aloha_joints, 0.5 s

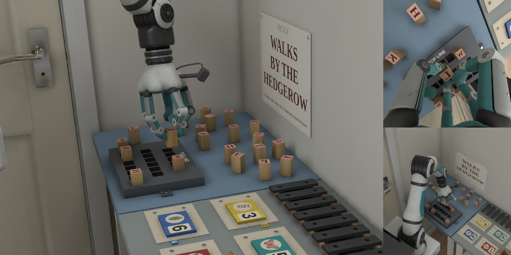R joints -19 30 112 -15 45 -142, 515 104 83, -3 -21 -98, -99 14 0, 16, tips 0 -23 147, 26 -9 108, 7 10 147, -7 10 146, -26 -8 108. Torso joints 670. Camera 107 -1126 559, 33 88 -34, 93 -37 -6
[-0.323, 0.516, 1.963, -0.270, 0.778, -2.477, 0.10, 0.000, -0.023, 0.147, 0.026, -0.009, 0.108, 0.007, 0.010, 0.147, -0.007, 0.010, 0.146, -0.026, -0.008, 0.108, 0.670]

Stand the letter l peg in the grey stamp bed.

[-0.339, 0.570, 1.970, -0.330, 0.715, -2.407, 0.01, 0.000, -0.014, 0.142, 0.026, -0.009, 0.108, 0.004, 0.002, 0.142, -0.004, 0.003, 0.142, -0.026, -0.008, 0.109, 0.670]
